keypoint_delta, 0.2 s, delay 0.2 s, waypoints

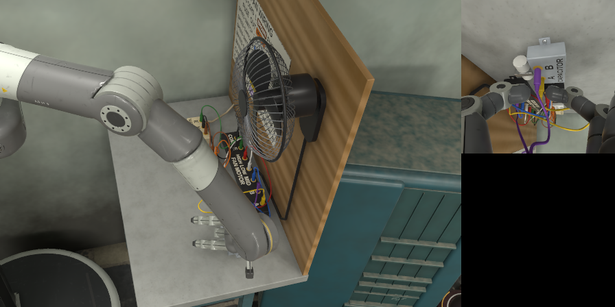R 111 1146 791, -1 81 59, -100 0 -3, 20, tips 0 -23 157, 30 119 162, 0 20 160, -30 125 157. Base. Camera 1211, 5 73 68, 100 -7 0

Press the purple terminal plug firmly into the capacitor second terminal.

R498508504506499500497500500t500500500i500505495m500500500 B500500500
